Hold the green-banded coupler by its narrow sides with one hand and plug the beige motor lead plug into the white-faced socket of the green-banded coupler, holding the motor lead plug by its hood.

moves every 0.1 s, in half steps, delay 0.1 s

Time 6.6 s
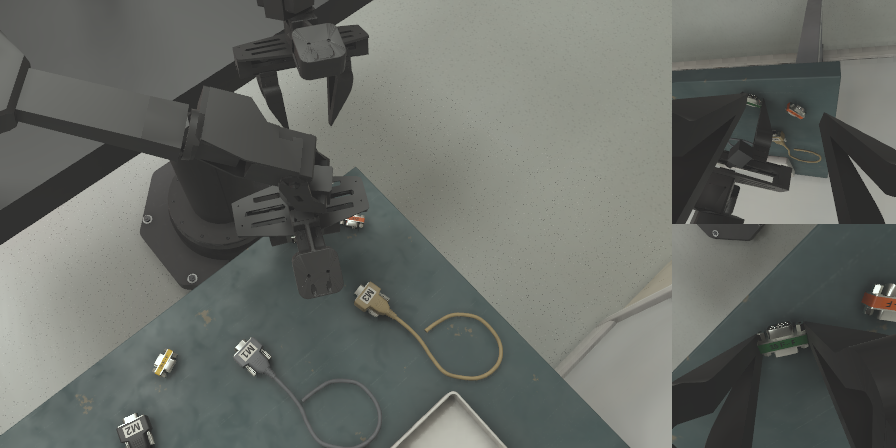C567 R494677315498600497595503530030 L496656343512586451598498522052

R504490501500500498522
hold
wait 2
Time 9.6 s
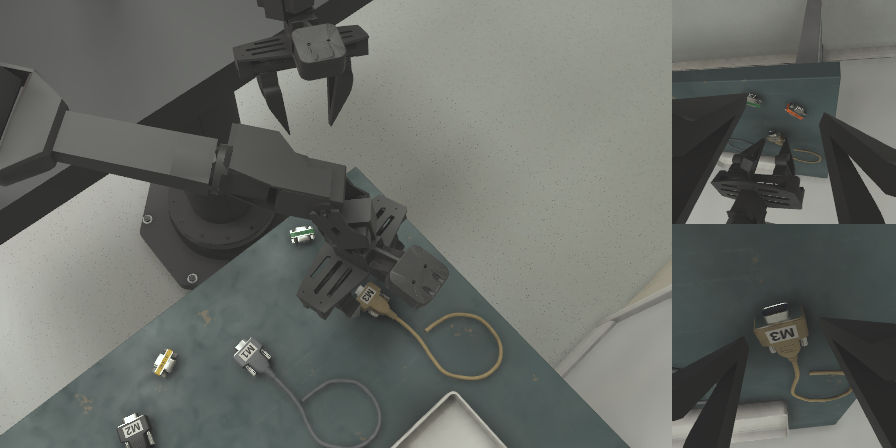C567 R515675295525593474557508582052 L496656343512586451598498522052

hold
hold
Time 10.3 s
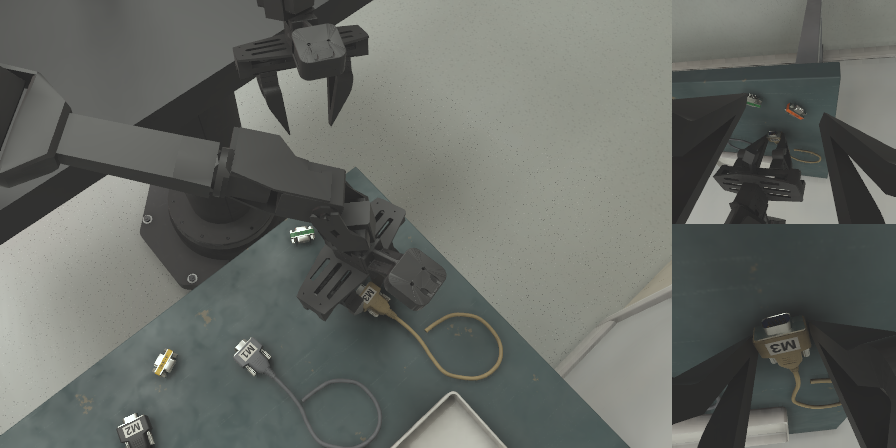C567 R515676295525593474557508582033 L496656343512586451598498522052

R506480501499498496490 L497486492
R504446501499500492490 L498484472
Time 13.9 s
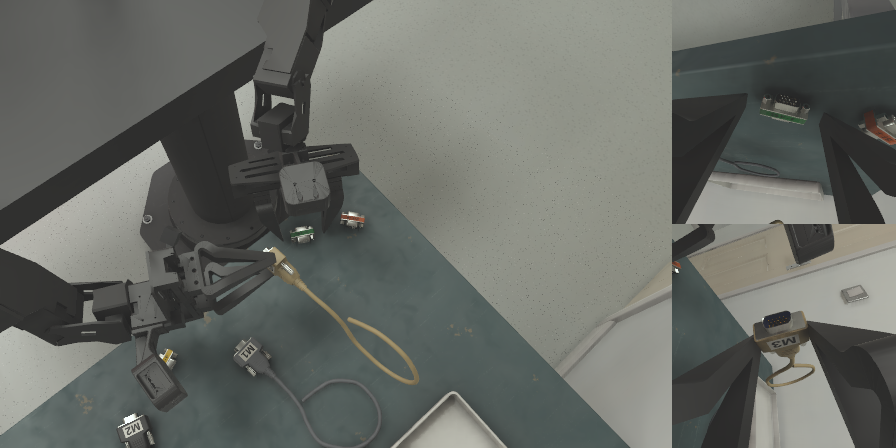C567 R489644300595502532501400503033 L494675315513586451598495517052

hold
L497482492496500501460
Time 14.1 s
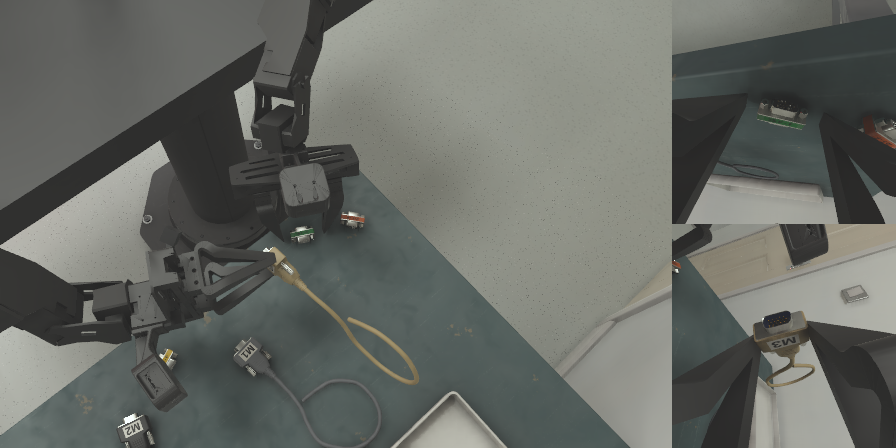C567 R489644300595502532501400503033 L494676315513586451598495517052

L497482492496500501460
L495482493496500501460
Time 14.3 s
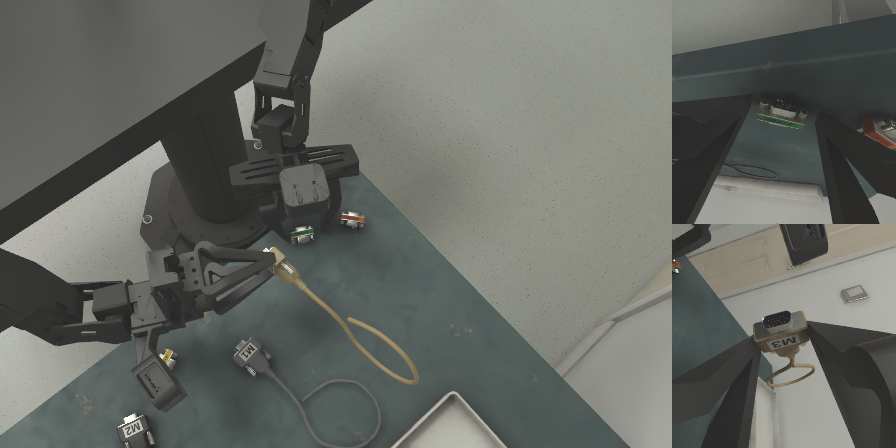C567 R489644300595502532501400503033 L494676315513586452598494517030

L493480493496502503490
L493474493494502503490
L495442491490500503490
L497404490487500508500
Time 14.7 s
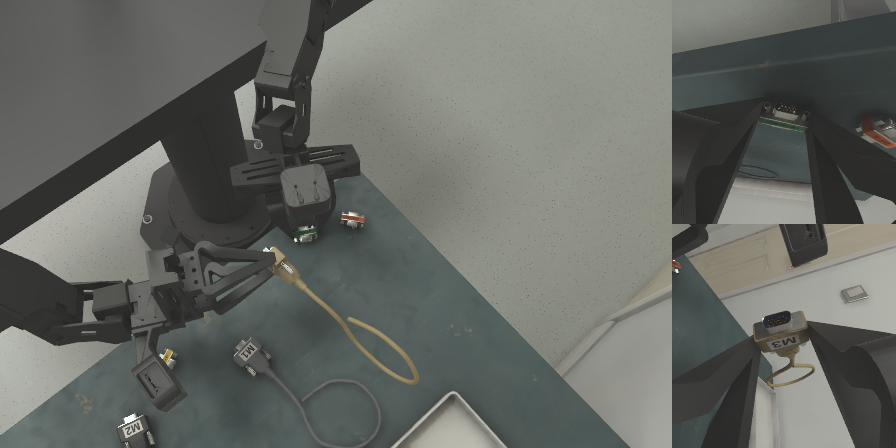C567 R489644300595502532501400503033 L494676315513586451598494517030

L499378494494504529500
L498358498500508553500
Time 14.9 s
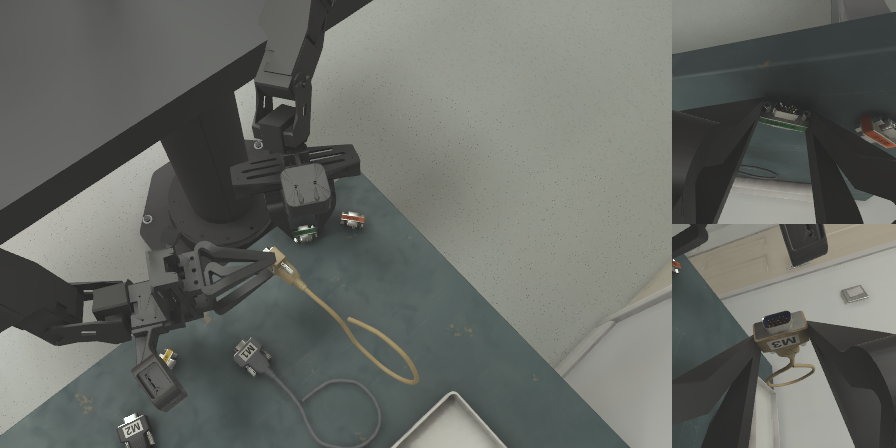C567 R489644300595502532501400503033 L494674316512587452598496517030

L504366501505512572500
R507464503 L513382506507510586500
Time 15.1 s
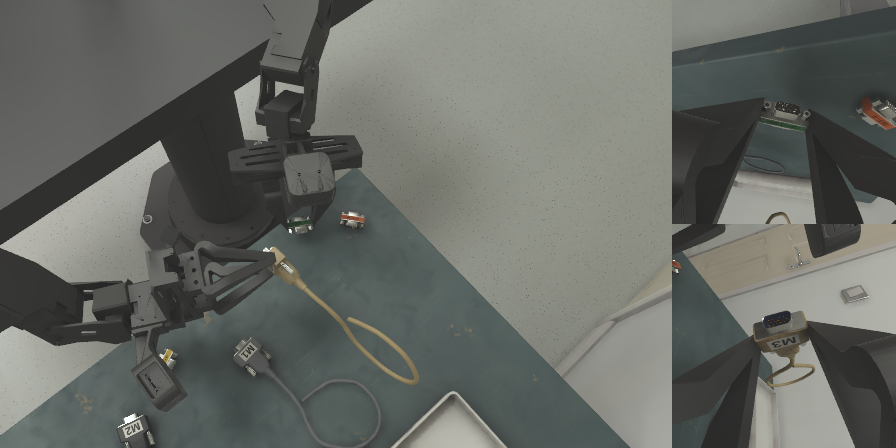C567 R489644300595502532501400503033 L493666317498589454599508512030

R526472512495502493500 L510394511504510592500
R550480525495504495500 L502396516498508595500
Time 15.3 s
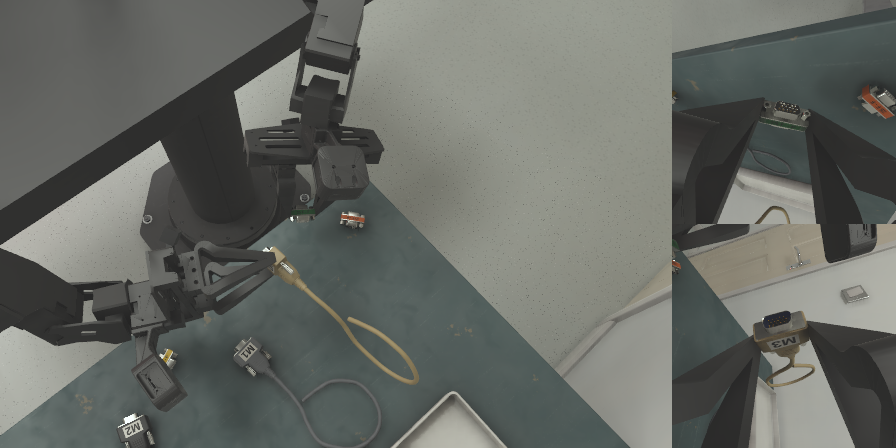C567 R489644300595502532500400503033 L494662318477588459595529510030

R582482550497506492500 L494396517490504597500
R604488572499508492500 L494396517486498597500
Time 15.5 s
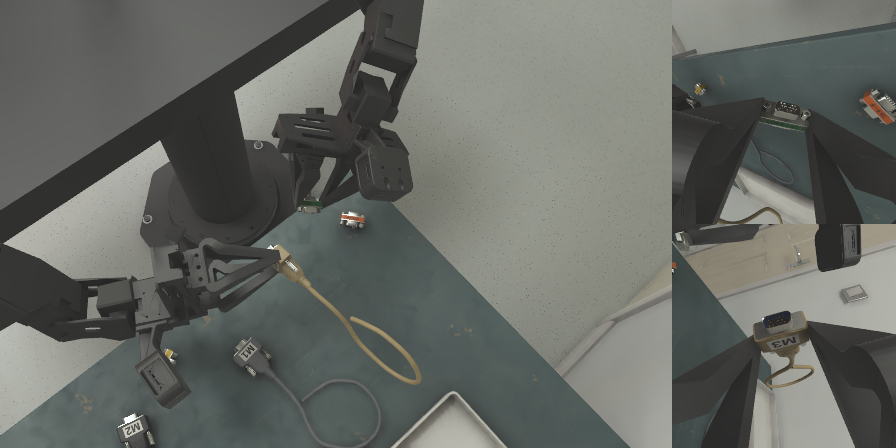C567 R493643302595501531500400505033 L495658320455580461585552508030

R607486583499510490500 L498398514480488596500
R597482585498510488500 L504400512478476594500
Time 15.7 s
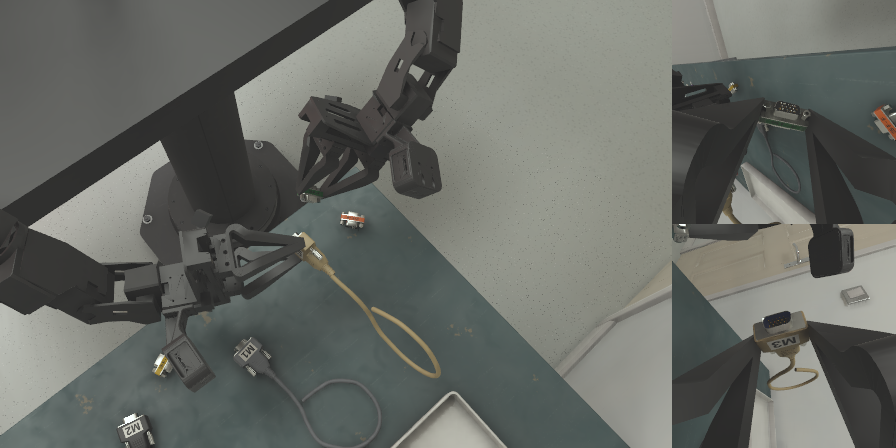C567 R501643307596500528499400505033 L495654322436565460569572506030

R565484573500512488500 L507402509473464589500
R535486558502512488500 L509406507470452581500
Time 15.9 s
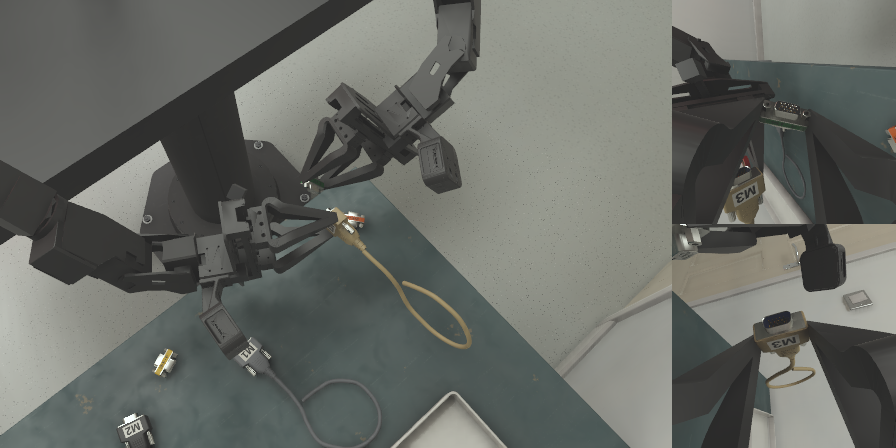C567 R509644316597498526496400506033 L495649323423541450544589506030

R513486534 L512412502468440569500
R506484515 L518420499468432559500
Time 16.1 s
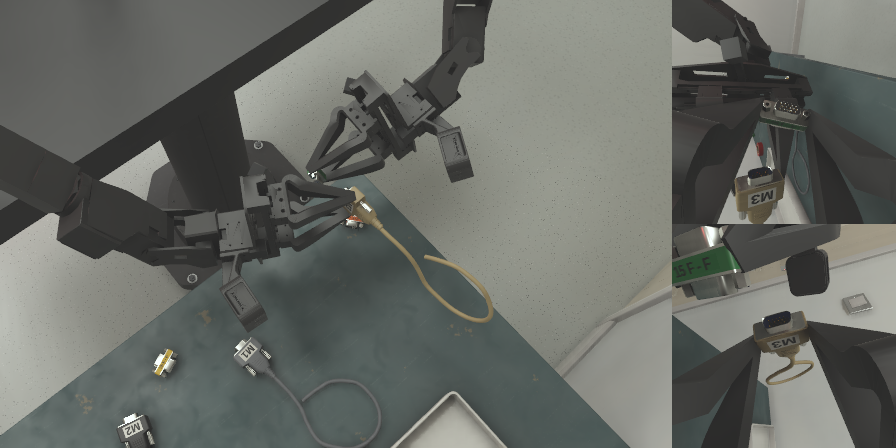C567 R510644320597497523495400505033 L496647324424526441530595504030

L520428497470428545500
L520436499475428534500
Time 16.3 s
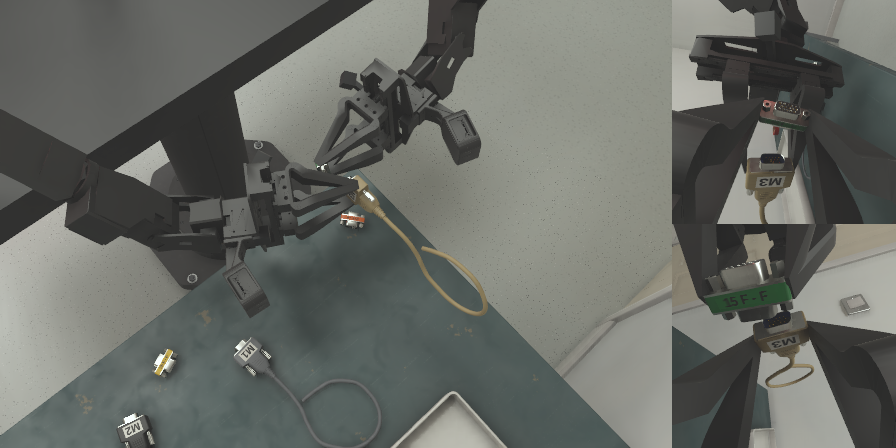C567 R510643321597495522494400505033 L498644324437508423513599500030

L520442497481438521500
L518446495484450515500
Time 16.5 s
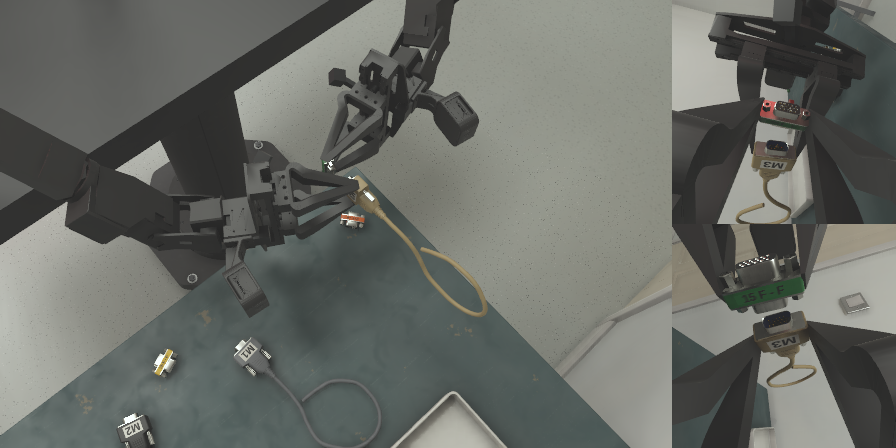C567 R510643321597495522494400504033 L499643324449503414509600498030

L516450496487468510500
L512454496
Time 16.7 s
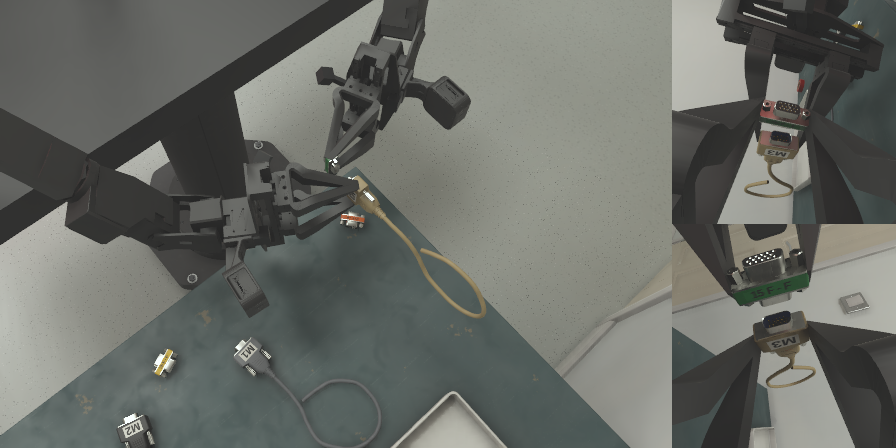C567 R510643321597495522494400504033 L500642324460500408507600497030

hold
hold
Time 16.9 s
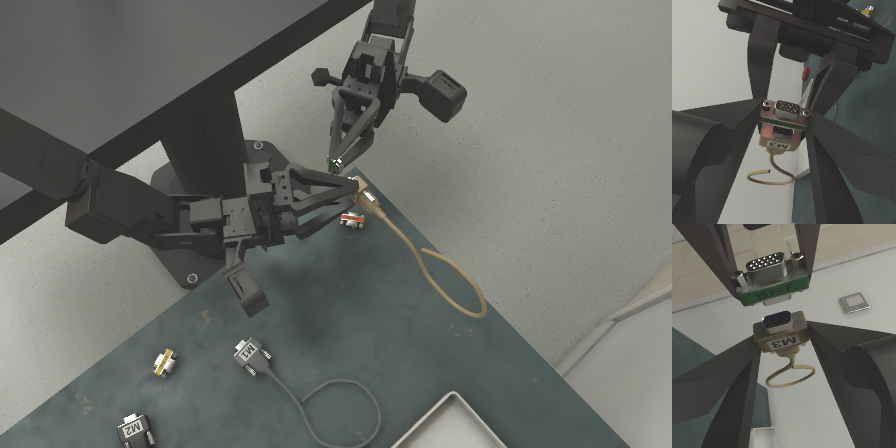C567 R510643321597495522494400504033 L500642323464499407505600497030

R501474504499502496500
R499464510
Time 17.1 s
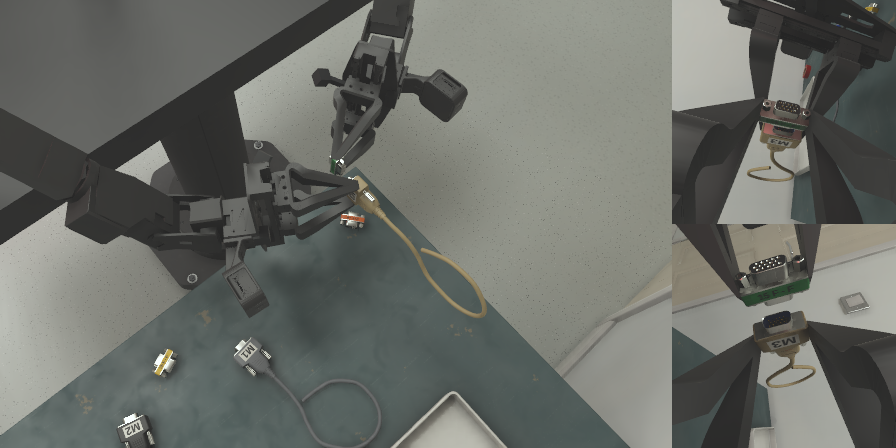C567 R510643321597495522494400504033 L501642323465499406505600497030

R496458515499502492500
R496446517
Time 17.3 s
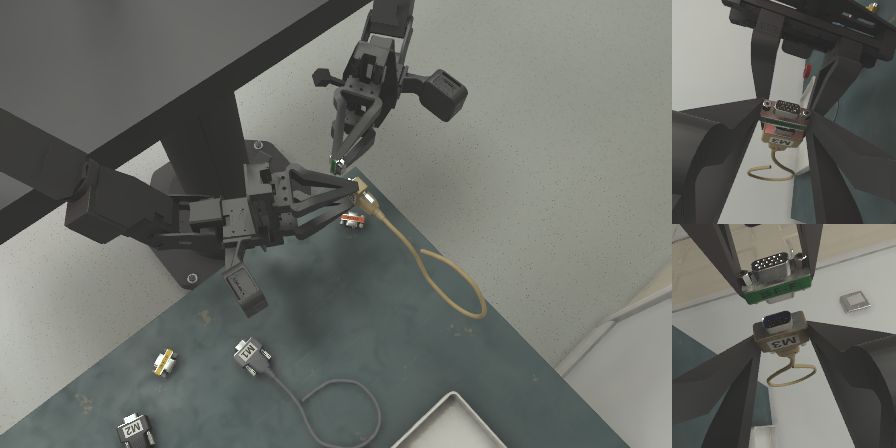C567 R510645321598497521496400504033 L501642323465499406505600497030

R496442513
R497444507
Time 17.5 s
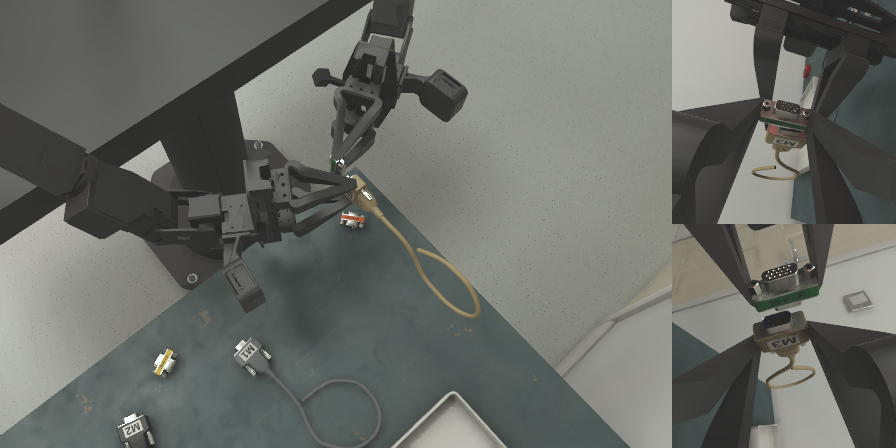C567 R510644322598496521495400504033 L501642323465499406505600497030

hold
hold
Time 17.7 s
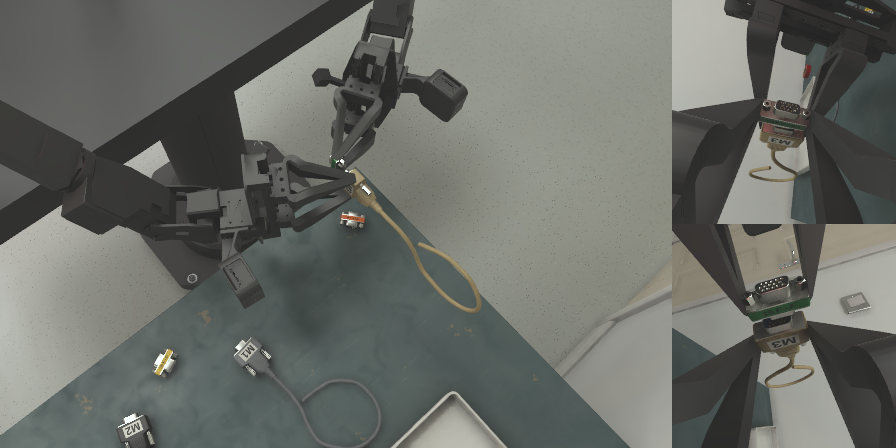C567 R509643323598496521495400504033 L501642323465499406505600497030

hold
R501452504498500488500
R505450503
R509446507499498490500
R513450506
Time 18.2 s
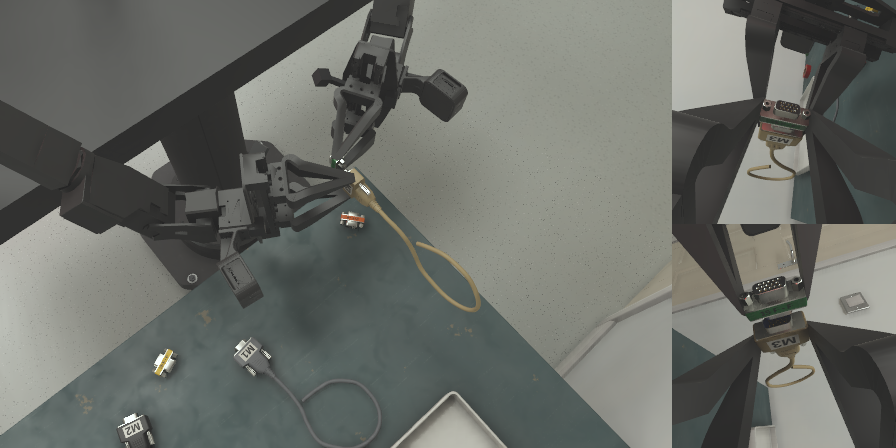C567 R509643323598496521495400504033 L501642323465499406505600497030

R513458506
R511462504
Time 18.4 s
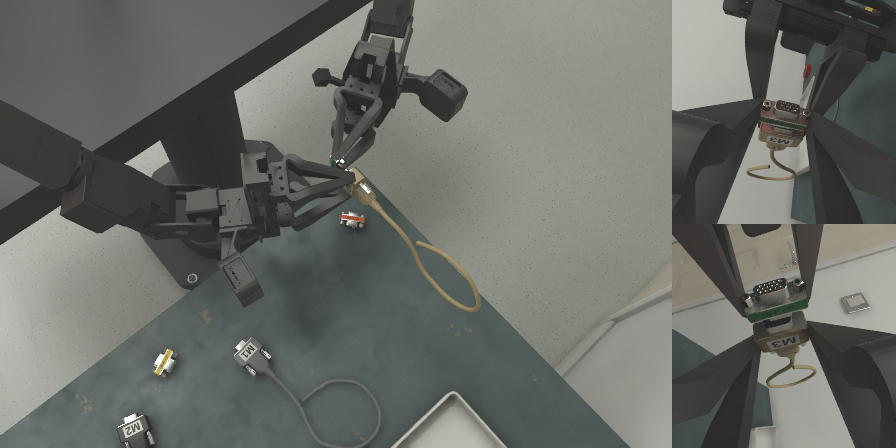C567 R510643323598496521495400504033 L501642323465499406505600497030

R509466505501498490500
hold
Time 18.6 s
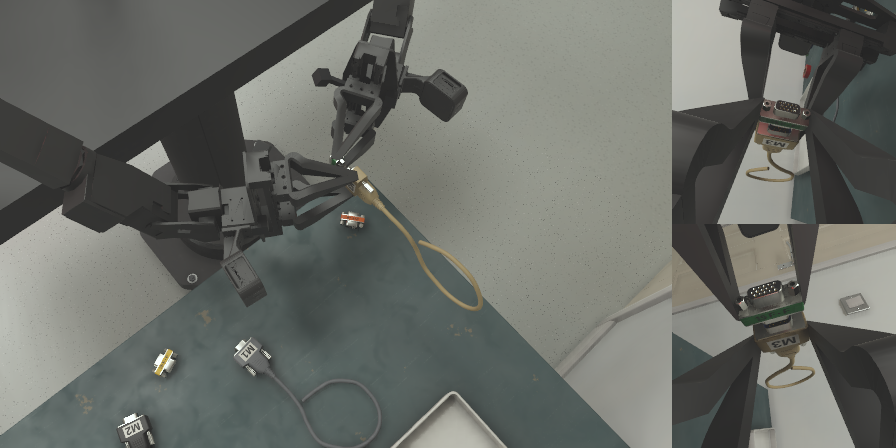C567 R510642323598495521494400504033 L501642323465499406505600497030

hold
hold
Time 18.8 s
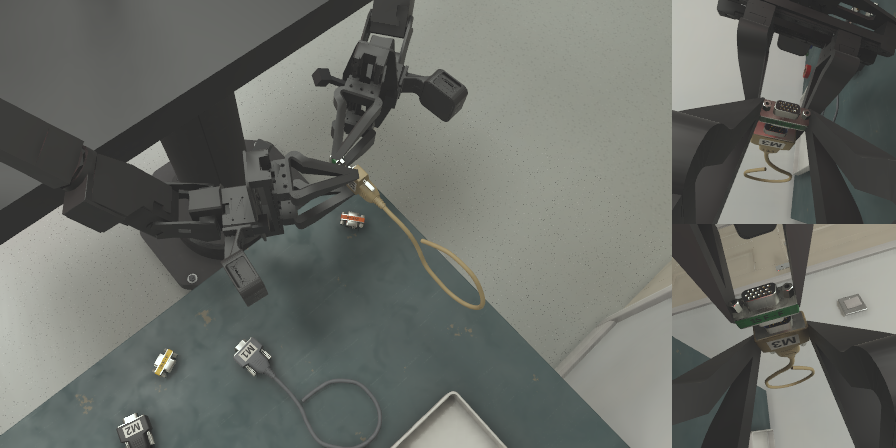C567 R510641323598495521494400504033 L501642323465499406505600497030

hold
hold
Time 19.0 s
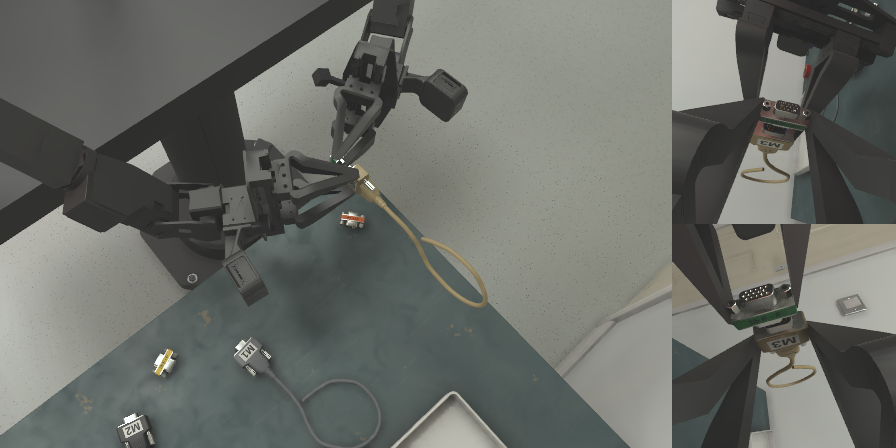C567 R510641323598494521493400504033 L501642323465499406505600497030

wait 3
R502482502499500494500
R498488500497500496500
R496482501
R496476501498502498500
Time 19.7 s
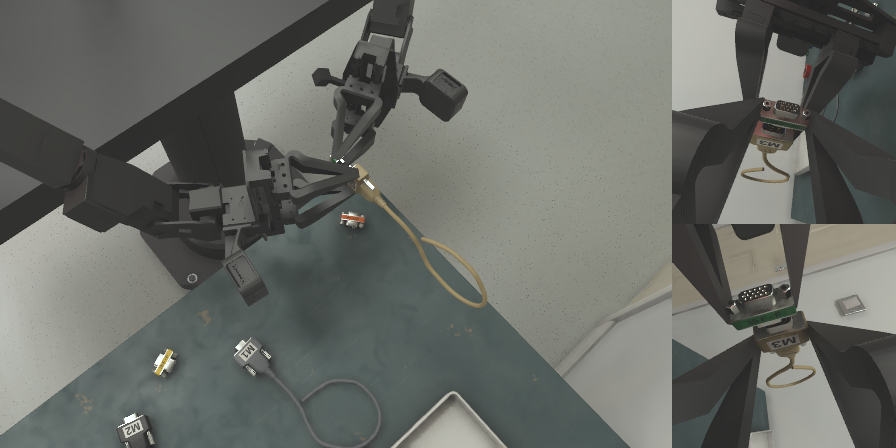C567 R510642323598495521494400504033 L501642323465499406505600497030

R498470500
hold
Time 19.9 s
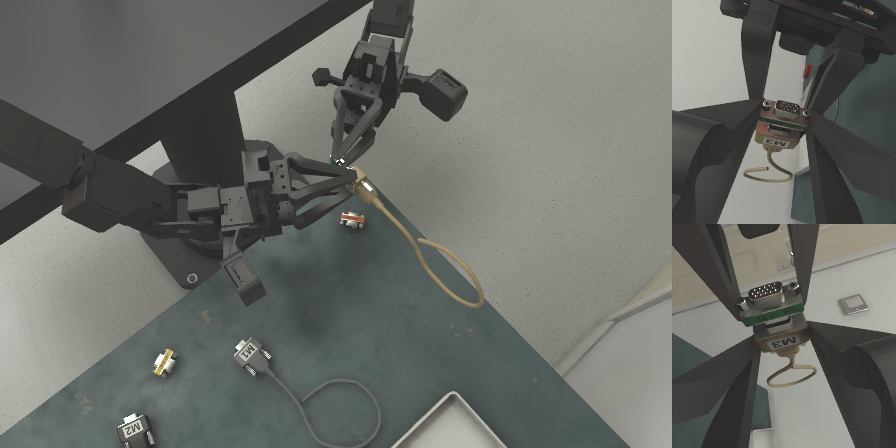C567 R510643323598497521496400504033 L501642323465499406505600497030

R500458502
hold
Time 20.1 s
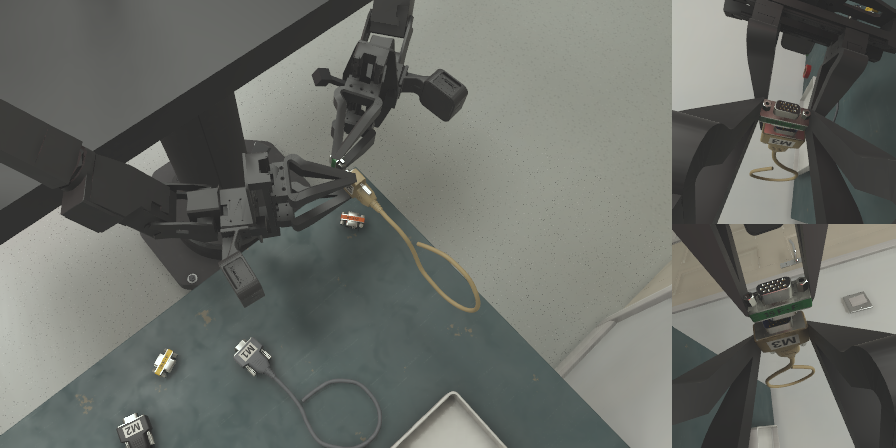C567 R510643323598497520496400504033 L501642323465499406505600497030

hold
hold
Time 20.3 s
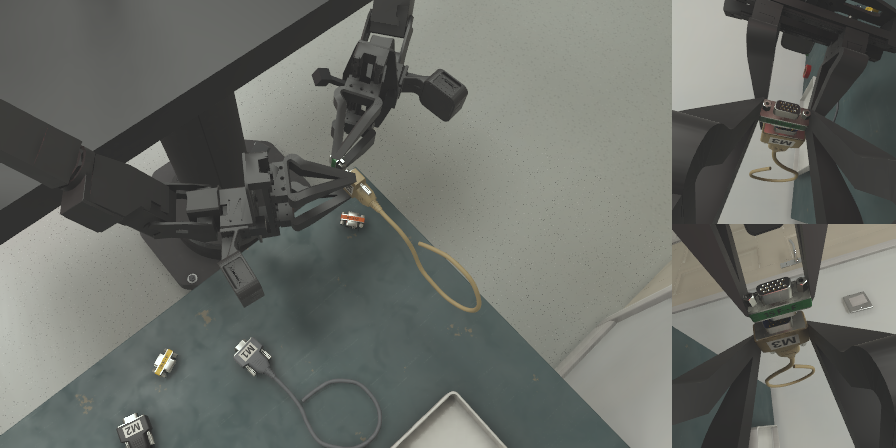C567 R510643323598497520496400504033 L501642323465499406505600497030

hold
hold
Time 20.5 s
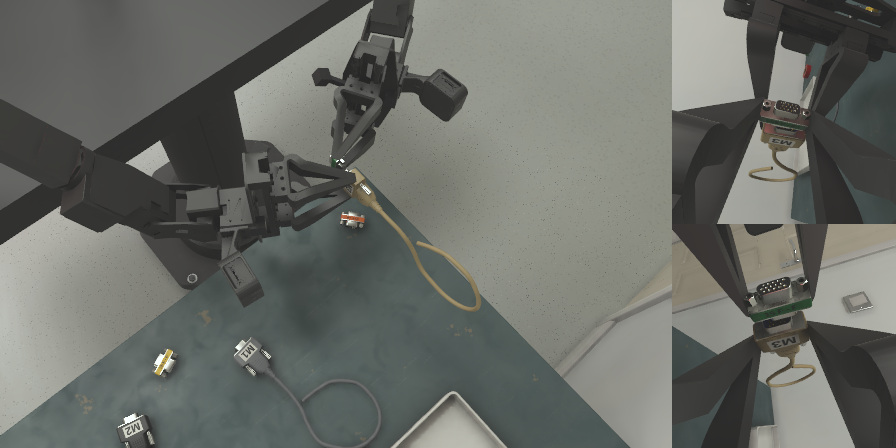C567 R510643323598497521496400505033 L501642323465499406505600497030

R505448503498498488500
R507444505
R509454505
R509464503500498488500
R509468503
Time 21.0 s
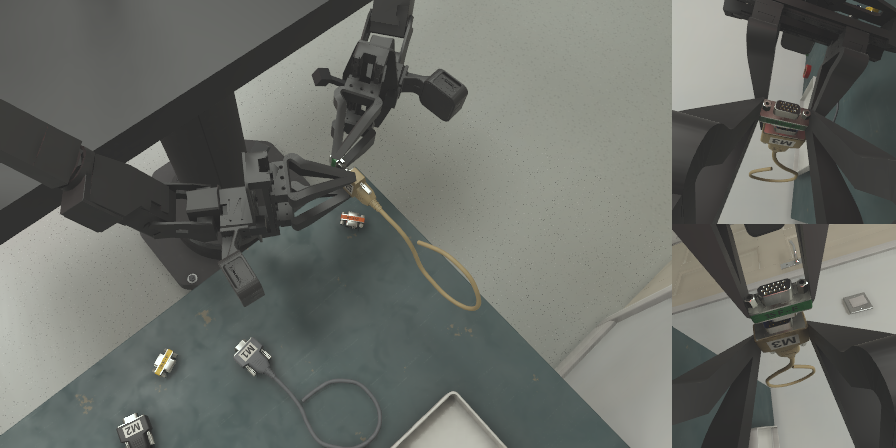C567 R510643323598496521495400504033 L501642323465499406505600497030

hold
R506480501499498494500
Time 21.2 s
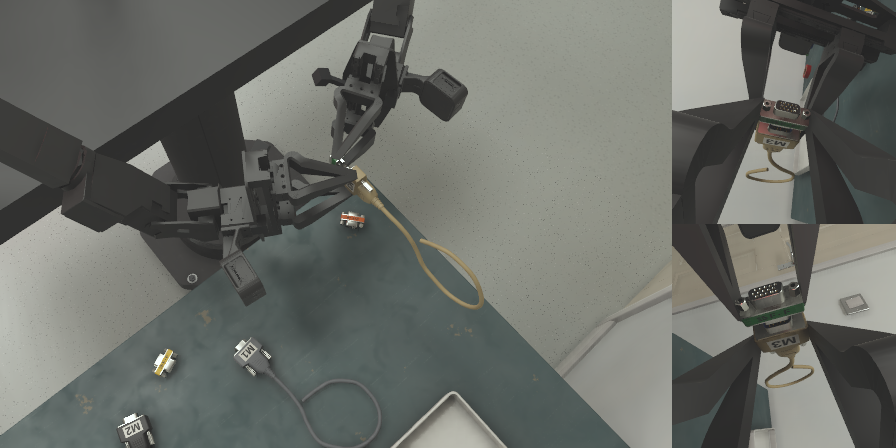C567 R510642323598495521494400504033 L501642323465499406505600497030

hold
hold
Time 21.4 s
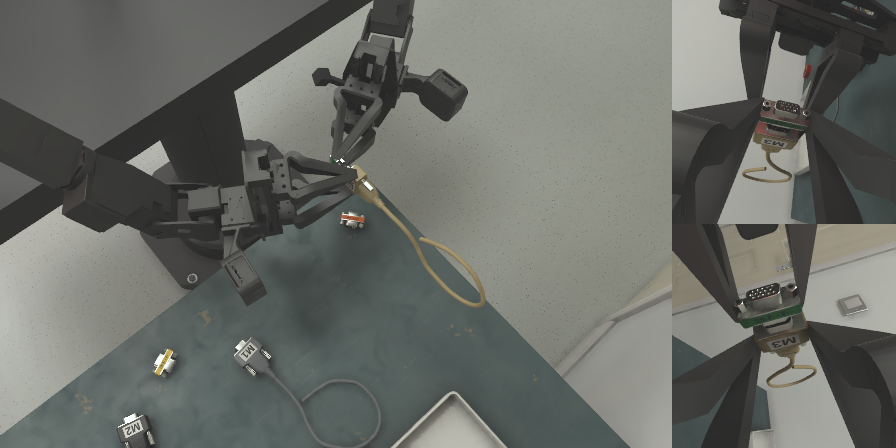C567 R510642323597495522494400504033 L501642323465499406505600497030

hold
hold
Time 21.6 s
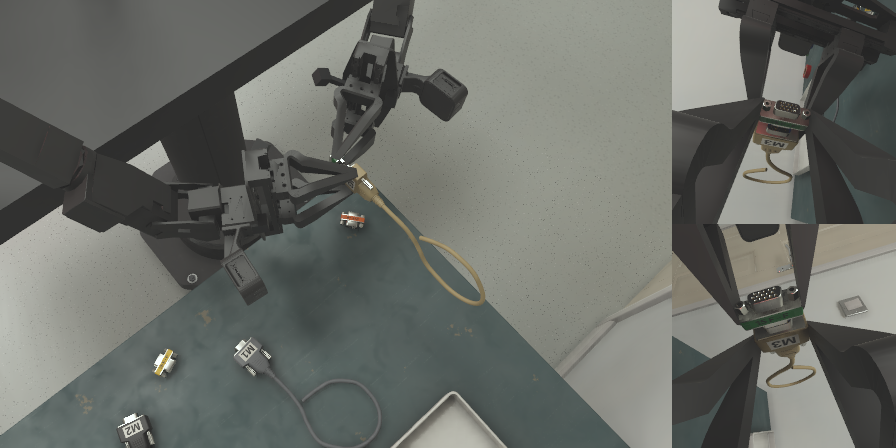C567 R510642324597495522494400504033 L501642323465499406505600497030

L502458498492498501500
L504456497492498503500
L504456497492496503500
L503456495
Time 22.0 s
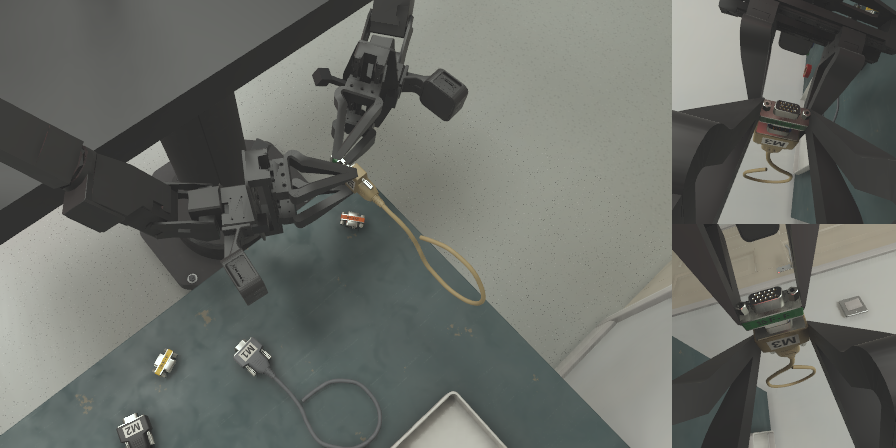C567 R510642323597495522494400504033 L501642323466499406504600497030

hold
hold
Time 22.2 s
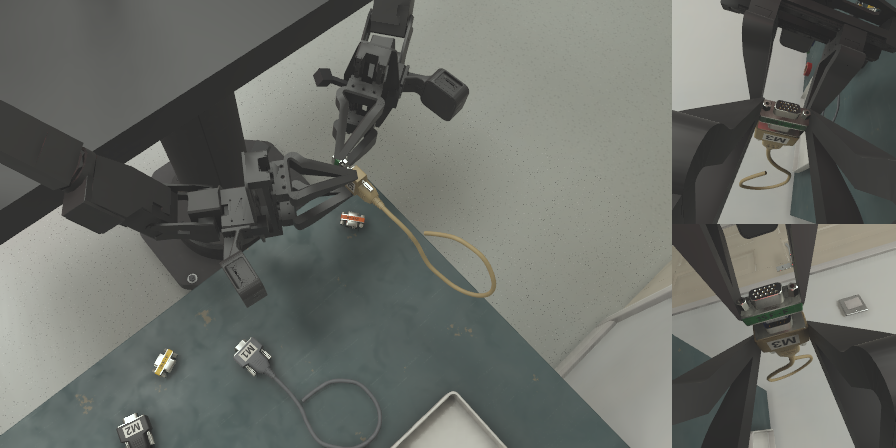C567 R510642323597495522494400504033 L502642323467499406504600497030

hold
hold
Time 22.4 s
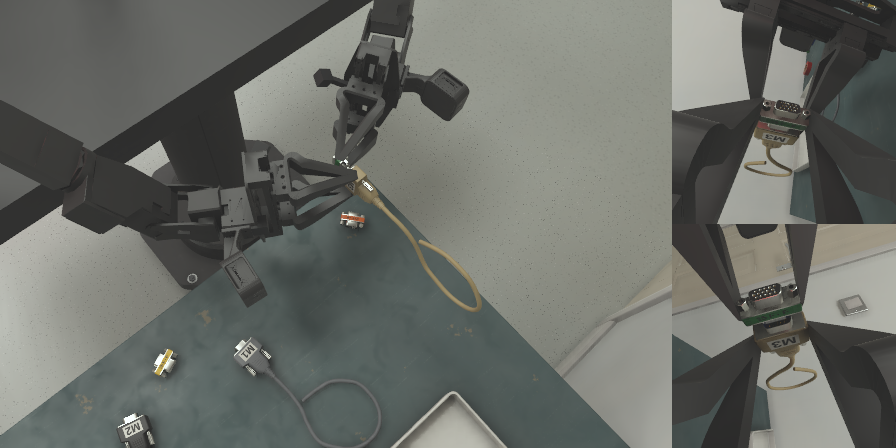C567 R510642323597495522494400504033 L502642323467499406504600497030

hold
hold
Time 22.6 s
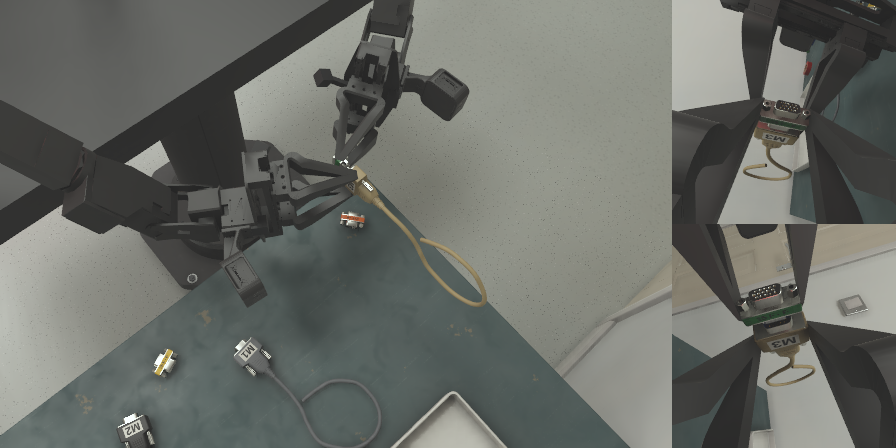C567 R510642323597495522494400504033 L502642323467499406504600497030

hold
hold
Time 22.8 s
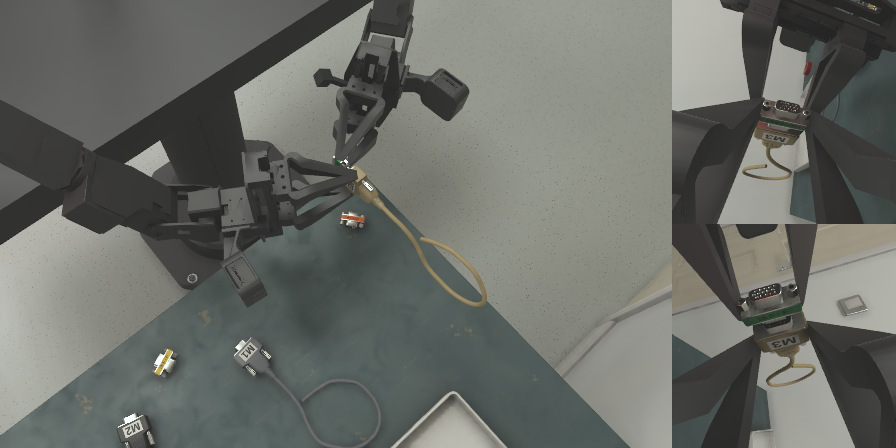C567 R510642323597495522494400504033 L502642323467499406504600497030

R505480503 L498456498
R505480503499498494500
R505480505 L496456499
L494456499490502499500
R505480503499498494500
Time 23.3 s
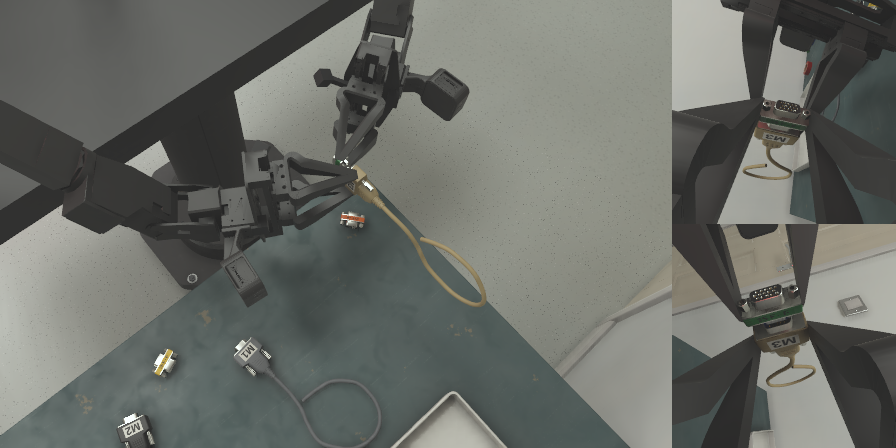C567 R510642323597495522494400505033 L502642323467499406504600497030

R505480503
hold
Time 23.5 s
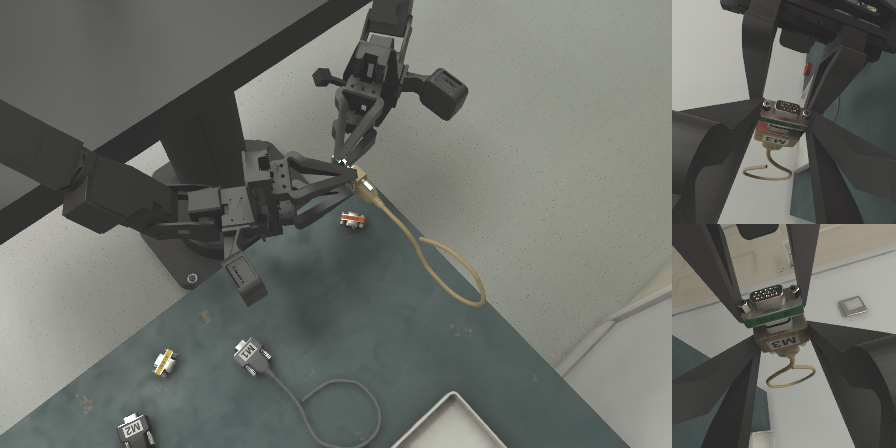C567 R510642323597495522494400505033 L501641323466499406504600497030

hold
R494478539497490496500 L537458488492492503500
R485476575498484498500 L572460479494484503500
R481474604498478498500 L605462472495476505500
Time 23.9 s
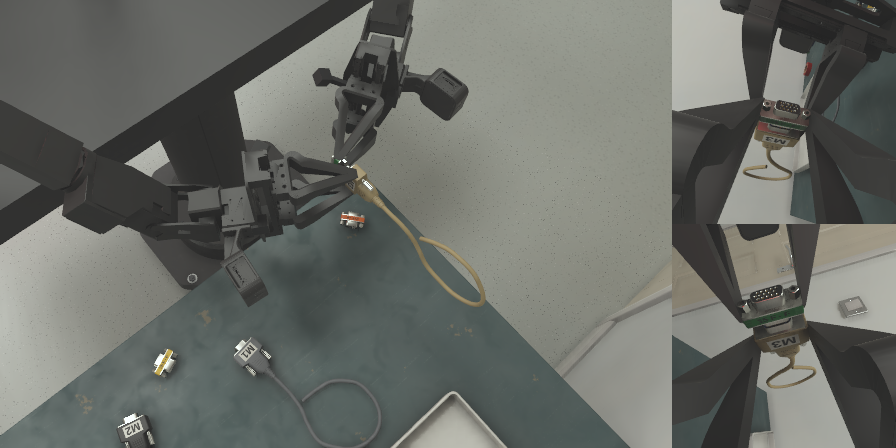C567 R510642324597495523494400504033 L501642323466499406504600498030

R482470626495474497500 L633460468493470505500
R486468636495478495500 L653458465491466507500
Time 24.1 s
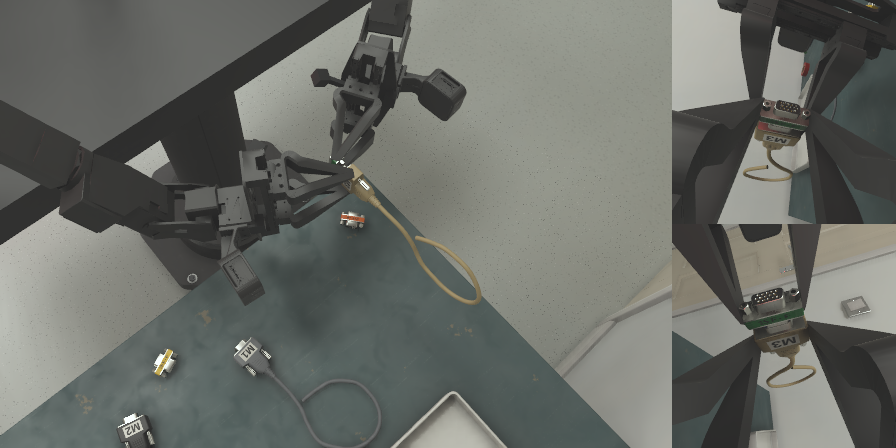C567 R509643324597497522496400504033 L501642323466500406504600498030

R485468644495480495500 L662456464
R485472644500474500500 L664458463491466507500
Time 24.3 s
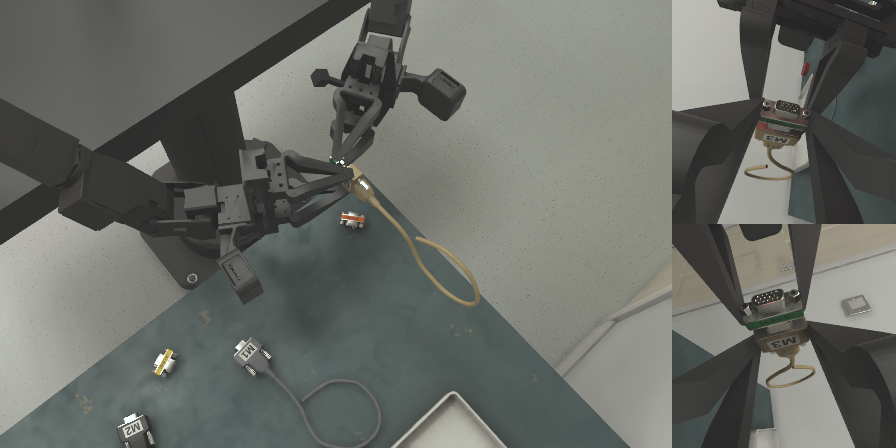C567 R509643324598497520496400504033 L501642323467500406504600498030

R485474644503464504500
R485474646500454498500
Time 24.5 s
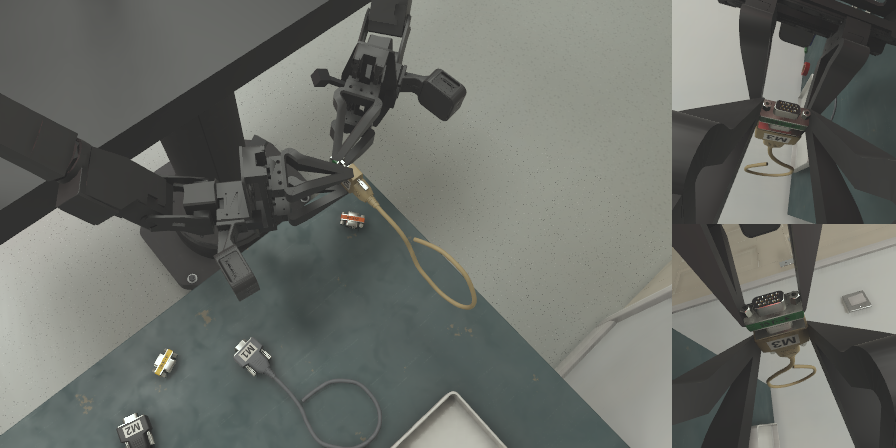C567 R509643324598499520499400500033 L501642323466500406504600498030

R485472646488448490500
R485470646481458481500
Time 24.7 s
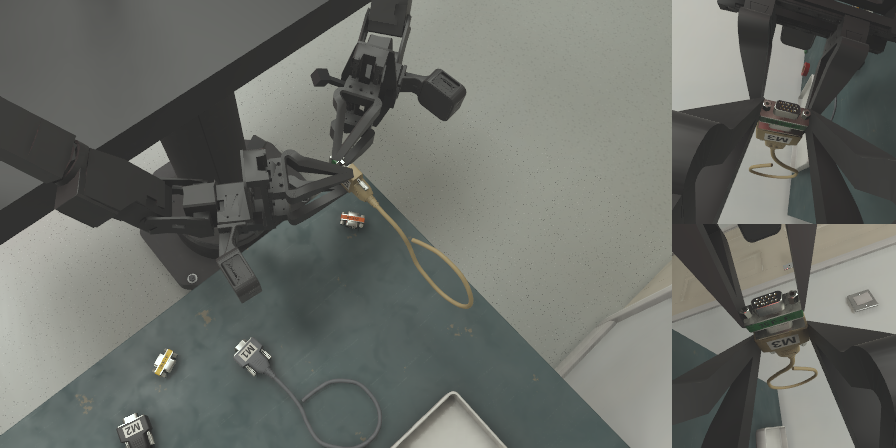C567 R509642324597499524499400501033 L501642323466499406504600498030

R487470643482470476500 L666460463493464505500
R489474641489480483500
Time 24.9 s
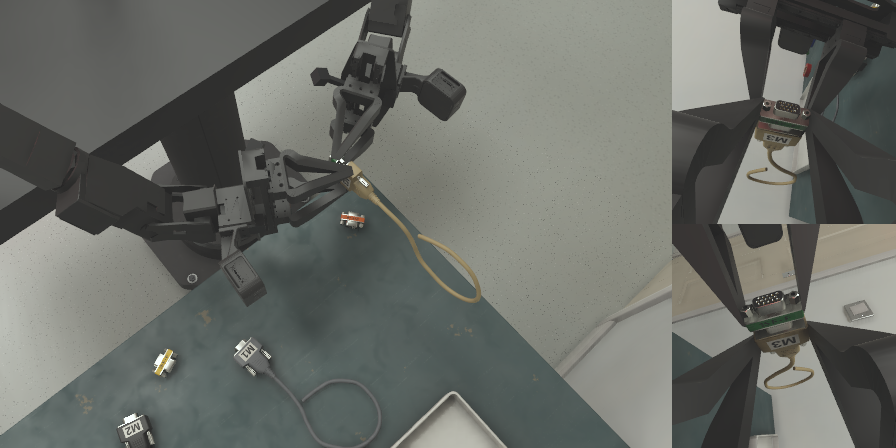C567 R508642324597496526494400507033 L501641323466499406504600497030

R489478641501484496500
R489482641507474503500
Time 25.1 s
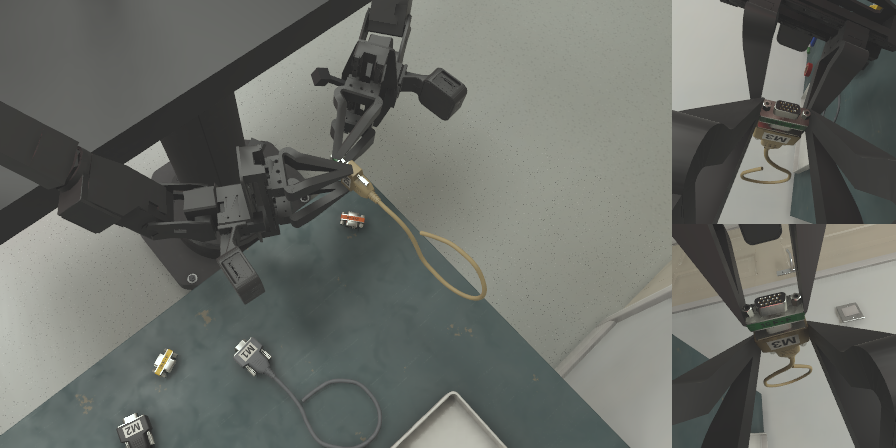C567 R509642324597495522493401508033 L501641323467499406504600497030

R487482641505462503500 L661464466
R489478629498464498500 L645462468493470505500
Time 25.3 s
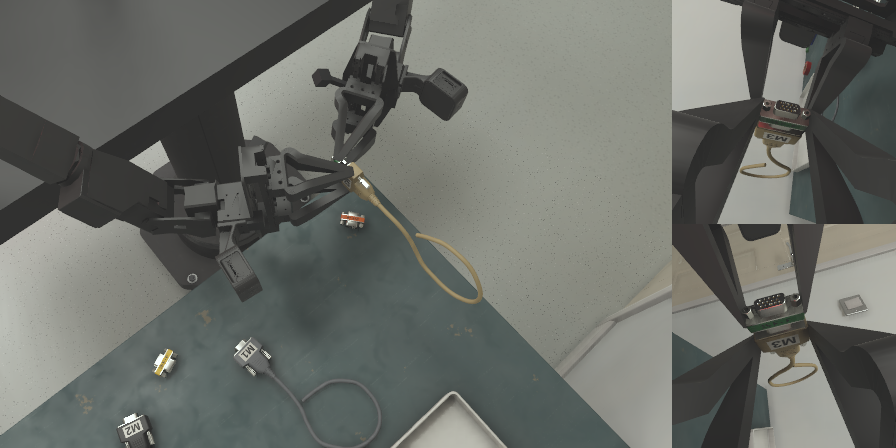C567 R509642324597497522496400502033 L501642323467499406504600498030

R492474612493472493500 L625460473493474505500
R497474587493482493500 L596462478493480505500
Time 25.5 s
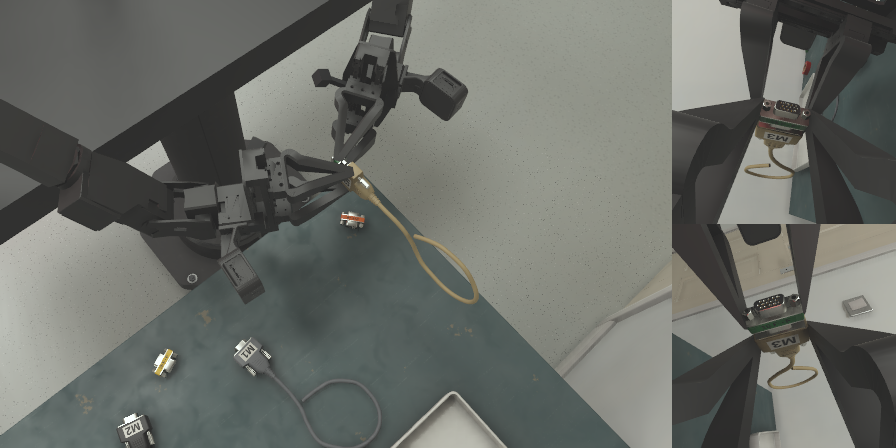C567 R509642324597497523496400503033 L501642323467499406504600498030

R499474565493488493500 L570464484492486503500
R499474559495488493500 L564466484
